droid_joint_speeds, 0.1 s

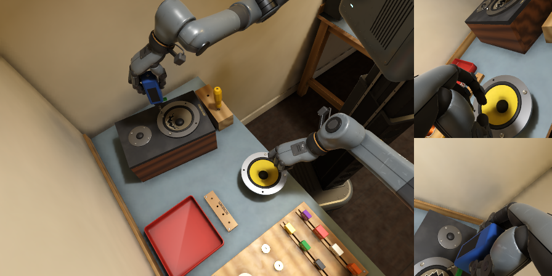R joints 41 18 -31 90 13 -86 43, 670 -83 354, 1 -1 -100, 100 -3 1, 36, tips 17 23 123, 26 75 125, 6 76 125, -14 68 121. L joints 27 73 -98 134 -21 -65 106, 321 158 160, 1 0 -100, -100 8 -1, 4, tips 17 -32 107, 25 -61 109, 6 -44 75, -13 -41 67. Torso joints 861. Base. Camera 558 442 928, -2 -48 -87, -98 19 -9

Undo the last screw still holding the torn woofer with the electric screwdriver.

[-0.06, 0.13, 0.14, 0.02, 0.09, 0.06, -0.16, 0.78, 0.000, 0.000, 0.000, 0.000, 0.000, 0.000, 0.000, 0.000, 0.000, 0.000, 0.000, 0.000, -0.01, 0.02, 0.00, 0.01, -0.03, 0.01, 0.01, 0.95, 0.000, 0.000, 0.000, 0.000, 0.000, 0.000, 0.000, 0.000, 0.000, 0.000, 0.000, 0.000, 0.000, 0.000, 0.000, -0.01]
